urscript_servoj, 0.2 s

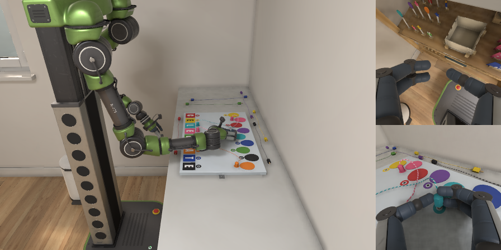R joints -14 7 82 73 -69 17, 605 73 901, 72 61 -34, 65 -76 2, 8, tips 0 -15 129, 12 6 130, -12 14 130. L joints -8 -57 122 20 -27 91, 214 254 783, 46 43 -78, 40 -88 -25, 25, tips 0 22 129, 12 -20 130, -12 -21 130. Torso joints 648. Base. Camera 428 -1123 1629, -4 87 -50, 100 3 -3
servoj([-0.2457, 0.1201, 1.4341, 1.2800, -1.2030, 0.3028]) # right
rq_move(240) # right
set_thumb([0.000, -0.015, 0.129]) # right
set_index([0.012, 0.006, 0.130]) # right
set_middle([-0.012, 0.014, 0.130]) # right
servoj([-0.1442, -0.9882, 2.1280, 0.3414, -0.4628, 1.5875]) # left
rq_move(204) # left
set_thumb([0.000, 0.022, 0.129]) # left
set_index([0.012, -0.020, 0.130]) # left
set_middle([-0.012, -0.021, 0.130]) # left
set_torso([0.648])
set_base([0.000, 0.000, 0.0000])

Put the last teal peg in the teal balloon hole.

servoj([-0.2427, 0.1125, 1.4296, 1.2838, -1.2026, 0.2918]) # right
rq_move(255) # right
set_thumb([0.000, -0.011, 0.127]) # right
set_index([0.012, 0.003, 0.129]) # right
set_middle([-0.012, 0.011, 0.129]) # right
servoj([-0.1415, -0.9878, 2.1282, 0.3446, -0.4644, 1.5827]) # left
set_thumb([0.000, 0.022, 0.130]) # left
